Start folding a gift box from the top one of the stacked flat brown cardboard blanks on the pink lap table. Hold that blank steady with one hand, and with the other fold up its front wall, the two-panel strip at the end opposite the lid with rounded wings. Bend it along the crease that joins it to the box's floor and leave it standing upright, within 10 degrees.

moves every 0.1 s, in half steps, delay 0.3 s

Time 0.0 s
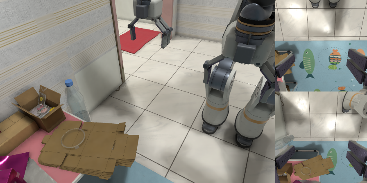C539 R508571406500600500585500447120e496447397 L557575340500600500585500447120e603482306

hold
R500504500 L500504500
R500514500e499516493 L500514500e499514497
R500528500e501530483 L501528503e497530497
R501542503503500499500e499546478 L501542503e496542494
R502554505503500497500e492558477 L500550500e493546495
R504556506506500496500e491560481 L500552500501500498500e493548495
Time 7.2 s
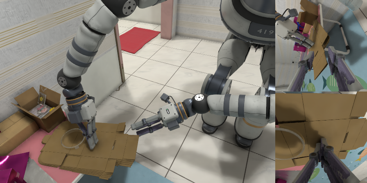C539 R454629344515593466597479486000e489525372 L494627356407534489528588538036e606583336

L492478492
L488472493
L482464497
L477458499
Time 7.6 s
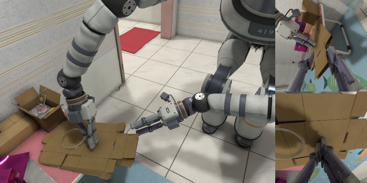C539 R454629344515593466597479486000e489525372 L494625355407534489528588538036e605583334

L469458502
L462460503e470482509
L457468503e467482516
L457476503
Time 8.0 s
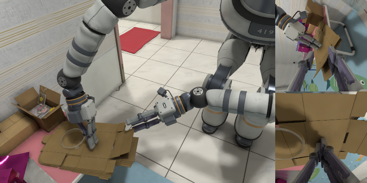C539 R454629344515593466597479486000e489526372 L491618354407534489528588538036e603580331

L462484503
L470490504
L479496504
L486498503
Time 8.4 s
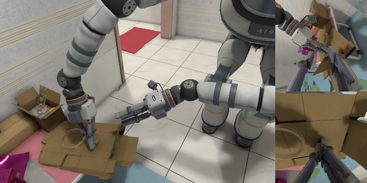C539 R454629344515593466597479486000e489525372 L482611355407534489528588538036e596575334

hold
hold
hold
R494468513500500500540 L529490504500500500540
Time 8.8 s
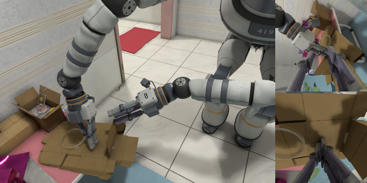C539 R454629344515593466597479486000e489525372 L477609356407534489528588538036e591573337

R490430524500500500540 L558480507500500500540
R488402528499500502540e498408514 L575472508500500500540
R488402528500500500540 L575474508500500500540
R487402529501498498540 L572474509500500500540
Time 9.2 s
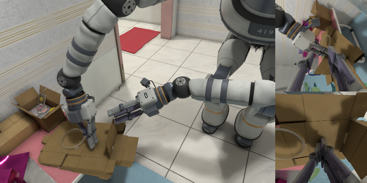C539 R454628345515593467597479486000e489523372 L479609356407534489528588538036e593573335

R488408528501498498540 L568476509500500500540
R493442517500500500540 L543484505500500500540
R498478506500500500540 L516494503500498500527
R499498502501500498532
